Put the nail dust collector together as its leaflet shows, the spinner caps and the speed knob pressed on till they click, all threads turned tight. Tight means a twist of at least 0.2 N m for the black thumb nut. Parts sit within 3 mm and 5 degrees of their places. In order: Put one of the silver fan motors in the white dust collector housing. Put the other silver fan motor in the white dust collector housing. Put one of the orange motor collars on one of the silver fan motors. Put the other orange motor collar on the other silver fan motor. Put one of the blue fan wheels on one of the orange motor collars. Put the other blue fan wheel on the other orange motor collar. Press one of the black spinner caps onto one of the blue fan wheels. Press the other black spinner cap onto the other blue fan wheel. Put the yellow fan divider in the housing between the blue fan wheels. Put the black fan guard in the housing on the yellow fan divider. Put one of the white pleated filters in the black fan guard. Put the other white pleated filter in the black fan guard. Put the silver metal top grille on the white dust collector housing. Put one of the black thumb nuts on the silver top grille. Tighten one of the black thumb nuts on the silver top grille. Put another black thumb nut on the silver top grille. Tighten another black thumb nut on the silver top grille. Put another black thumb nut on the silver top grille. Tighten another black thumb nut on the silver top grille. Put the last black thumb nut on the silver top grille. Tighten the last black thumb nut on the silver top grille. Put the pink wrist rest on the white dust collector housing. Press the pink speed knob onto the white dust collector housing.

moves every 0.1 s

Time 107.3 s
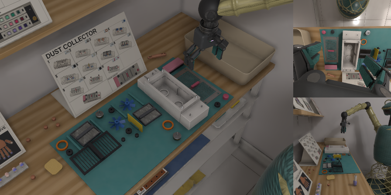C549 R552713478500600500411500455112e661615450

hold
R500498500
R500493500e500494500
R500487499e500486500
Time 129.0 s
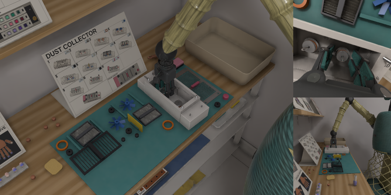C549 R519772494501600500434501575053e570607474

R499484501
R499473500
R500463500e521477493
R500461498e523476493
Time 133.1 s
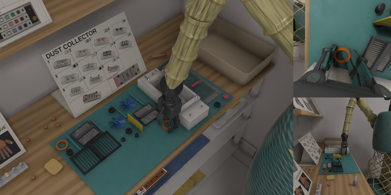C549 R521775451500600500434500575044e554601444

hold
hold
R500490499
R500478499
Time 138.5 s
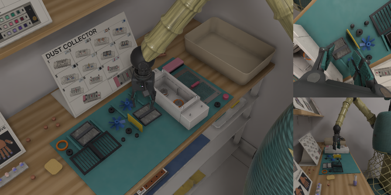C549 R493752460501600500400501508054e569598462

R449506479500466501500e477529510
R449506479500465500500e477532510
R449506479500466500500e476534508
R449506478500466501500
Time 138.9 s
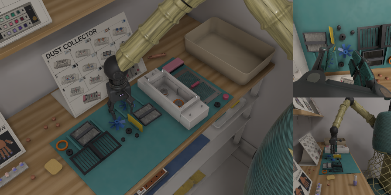C549 R471755451501600500410501457054e558612466

R449506478500465501500
R450506479500465501500
R449506479500466501500e474540499
R449506479500467501500
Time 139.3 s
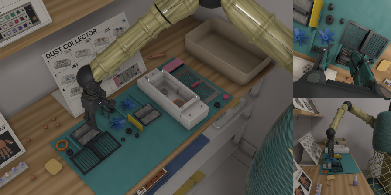C549 R449757442501600500443500418054e547629465

R449506479500469501500
R449506478500470501500
R449506478500471501500e471544479
R450508479500473501500e472546475
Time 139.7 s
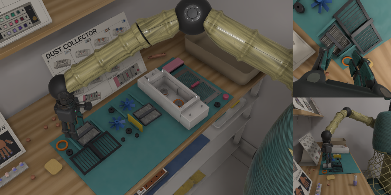C549 R427760433501600499484500401054e534647458

R454511481500478501500e473544470
R461513483500482501500e477541470
R474516488501487502500
R486518494501492502500
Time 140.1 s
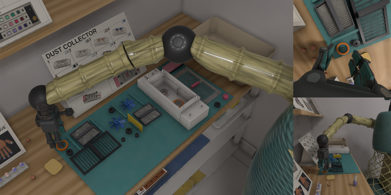C549 R413766426501600499509499400054e524665446

R495511499
R499504499500499501500
hold
hold
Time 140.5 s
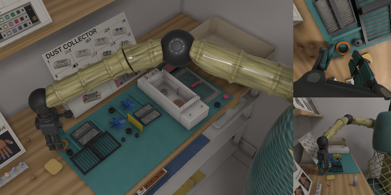C549 R412768426500600499511499401054e523668445

R499505500
R498512500
R498515500
R498513500
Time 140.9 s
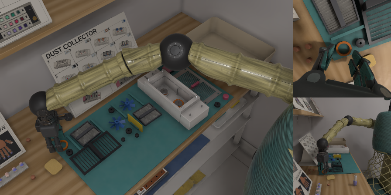C549 R411773426500600499511499401054e523671444

R500510500
R500507500
hold
R500501499
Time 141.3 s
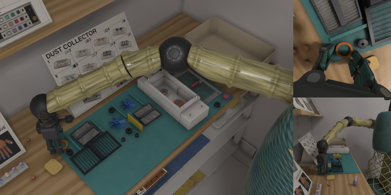C549 R411775426500600499511499401054e522673443

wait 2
R500500500500500500460
R500500500500500500460
R501500500500500500460
R501499500500500500490
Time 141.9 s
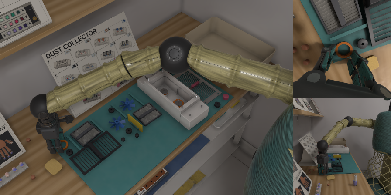C549 R411776426500600499511499401046e522673443

R500499500500500500490
R500500500500500500490
hold
hold
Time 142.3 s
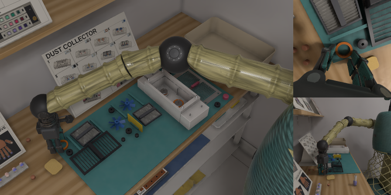C549 R411776426500600499511499401046e522673443

hold
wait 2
R500488499
R500477500
R503471502500503500500e504480506
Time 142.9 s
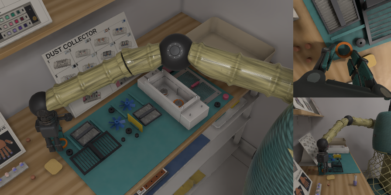C549 R411771426500600500511500401046e523670443

R508473504500506499500e507479510
R517477512500511500500e513471520
R529482518500515500500e520465529
R539486525499520500500
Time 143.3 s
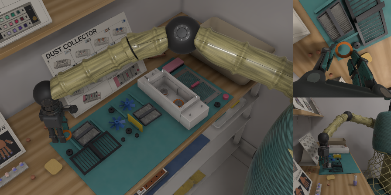C549 R418761431500600500495500400046e528657452

R544491529499525499500
R546494530499528499500
R547495529499529499500e529464526
R547494530500531499500e530465523
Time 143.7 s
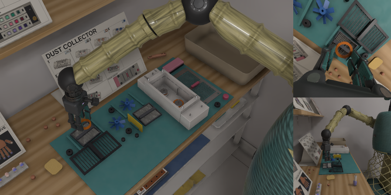C549 R438758443499600500457499410046e541640464

R548494531500533499500e529466518
R547494530499534499500
R547494530499535499500
R547494530500535499500e527467507
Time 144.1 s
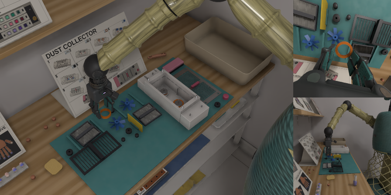C549 R458755456499600499418499442046e553624470

R547495530500535499500e526470506
R547495530500535499500e526471503
R546495530500535499500e525472501
R546494530500534499500
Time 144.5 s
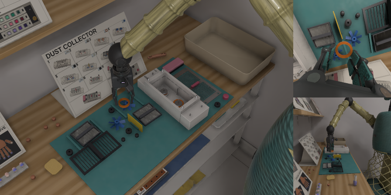C549 R478753469499600500400499491046e565611472

R546494529500533499500
R546494529500532499500
R547494530500531499500e525479501
R547494530500529499500
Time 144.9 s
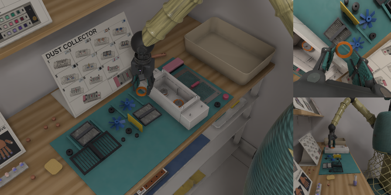C549 R495751480500600500406500534046e575601472

R546495529500527500500
R542498527500523500500
R537502523500519499500e517492505
R528508518500514499500
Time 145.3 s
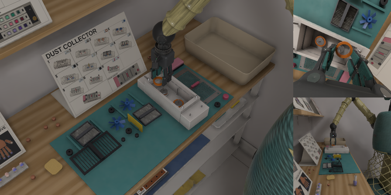C549 R516750494500600499428500569046e585595473

R518516512500510499500
R508526505
R501533501
R499532500501500500500
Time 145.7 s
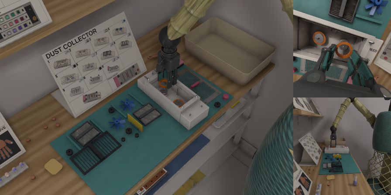C549 R521760497501600499434501575046e581600476

R500525500e487516505
R500514500e494510505
R500505500
hold
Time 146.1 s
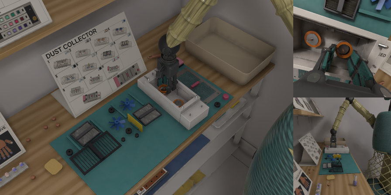C549 R521767497500600500434500575046e577604477

hold
hold
hold
R501502499
R501505498
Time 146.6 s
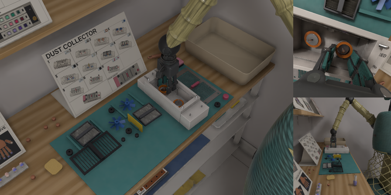C549 R521768497500600500434500575046e577605477

R501506499
R500505500
R500505500
R500506499
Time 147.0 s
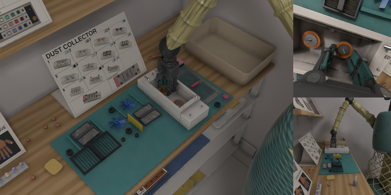C549 R522770497500600500434500575046e575606477

R500506499
R500504500
R500502500
hold
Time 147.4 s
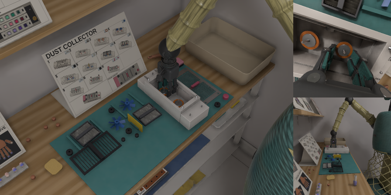C549 R522772497500600500434500575046e574607478

hold
R500501499500500500510
R500500499500500500507
R500499499
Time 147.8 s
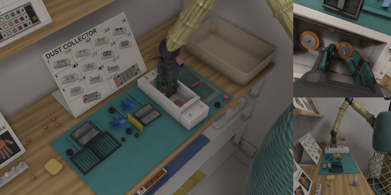C549 R522772497500600500434501575053e574607478

R500496500
R500485500
R500473500
R500463499e521477493
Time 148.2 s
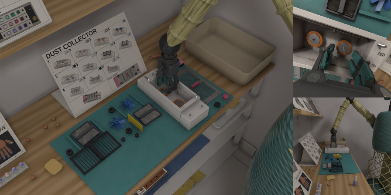C549 R522764497500600500434500575053e577603476

R500458499e525475493
R500462500e522478493
R497470499e515483493
R489480495e504491493
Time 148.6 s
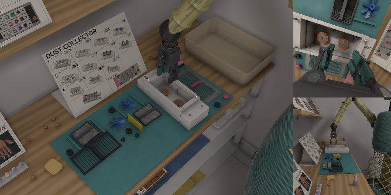C549 R521749497500600500434500575053e586594473

R479488491e494498492
R469497487e481505491
R461504484e472511490
R457509482e468516490
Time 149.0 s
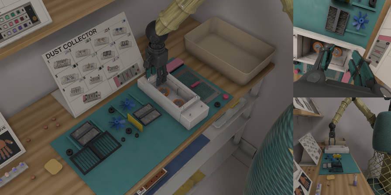C549 R507748491501600500434501575053e579595469

R454512481e466519490
R454513481e466520489
R455514481e467521489
R459516483e470522490
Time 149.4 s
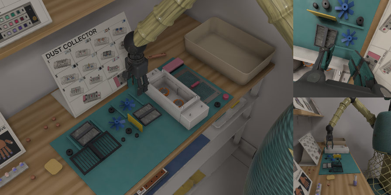C549 R487754483501600500434501575053e565604464

R465518486e473522492
R477521491e479521496
R488523496
R496523499
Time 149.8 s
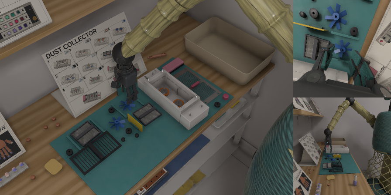C549 R478764479501600499434501575053e555613462

R500520500
R501513499
hold
hold
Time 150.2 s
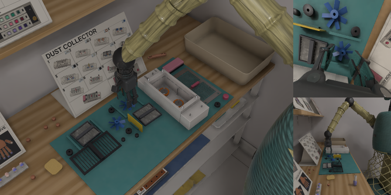C549 R478768479500600500434501575053e552617462

hold
R499506500500500500480
R499512500
R499513500
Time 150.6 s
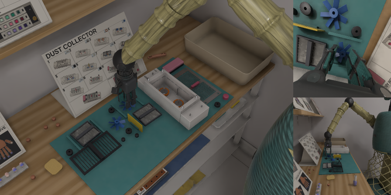C549 R478772479501600499434501575033e551618462

R499509500
R500504500
hold
hold
R500500500500500500467
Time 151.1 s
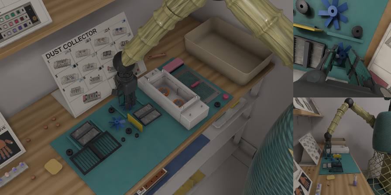C549 R478773479500600500434501575033e550620462

hold
hold
hold
hold
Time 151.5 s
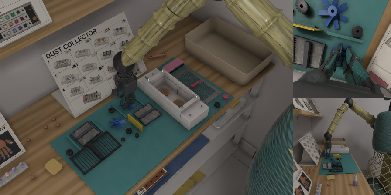C549 R478773479500600499434501575015e550620462

hold
R500488500e506492501
R500476500e511484500
R500464500e515477497
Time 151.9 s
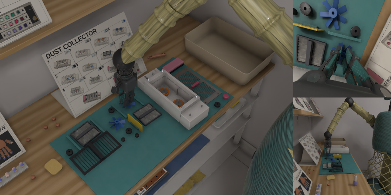C549 R478768479500600500434500575015e552617462

R501460499e516475496
R503463500e517476497
R509471503e517480499
R521479508e521481504
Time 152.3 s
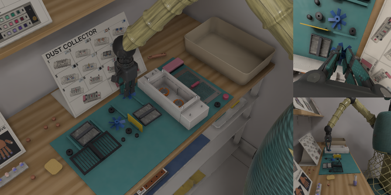C549 R480753479500600500434500575015e559607461

R533483512e527480508
R543488516e531480511
R549493519e532482513
R551496519e533483514
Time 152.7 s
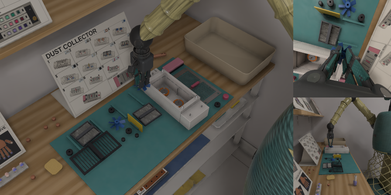C549 R497748486500600500434500575015e572598465

R550498519e531486513
R544502516e525491511
R535507513e517496510
R521516508e504504508
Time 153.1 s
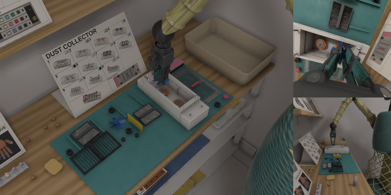C549 R516749493500600499434500575015e584594471

R509522504e493511507
R503525501e487514505
R500523500e487513504
R500515500
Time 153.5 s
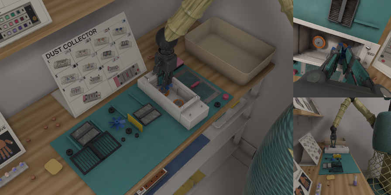C549 R518759494501600499434501575015e580599474

R500506500
hold
hold
hold
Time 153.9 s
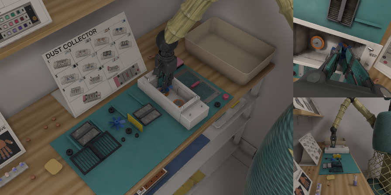C549 R519760495500600500434501575015e579600474

R499502499
R499504499
R499505499
R500505500
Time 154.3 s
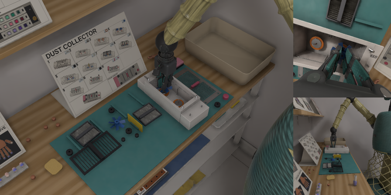C549 R518762494500600499434501575015e578601474

R500507500
R500509500
R500510500
R500509499
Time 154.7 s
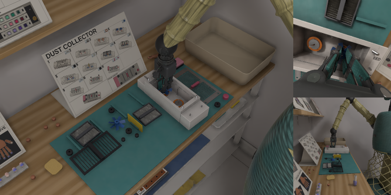C549 R518766494500600499434501575015e576603475

R500507499
R500505500
hold
R500502500
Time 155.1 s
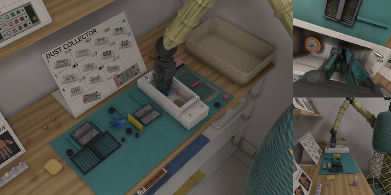C549 R518767494500600499434501575015e574605475

hold
hold
R500501500500500500518
R500500500
R500499500
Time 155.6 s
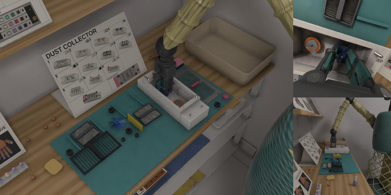C549 R518767494500600499434501575033e574605475

R501496499
R501484499
R500472499e516483496
R498469498e516482495
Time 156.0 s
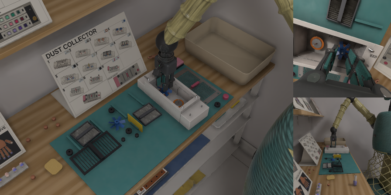C549 R518759494500600500434500575033e578600473

R494474495e510485493
R484482488e499491489
R475490480e487498486
R465498473e477504482
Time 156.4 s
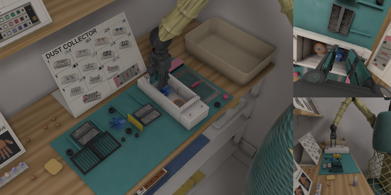C549 R512753489500600499434501575033e578596469

R460504468e470509480
R457507465e467512479
R457508465e467513479
R457508466e468514478
